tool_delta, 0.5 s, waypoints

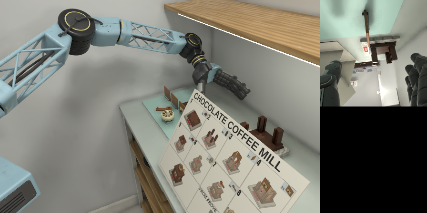R 204 508 833, 39 59 -71, 92 -16 37, 151, tips 0 -88 178, 30 92 177, 0 87 179, -30 92 178. Base. Camera 1438, -4 52 85, 100 8 0

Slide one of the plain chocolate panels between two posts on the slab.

R509497504500500500493t500504498i500490501m500495499r500490501 B499500500
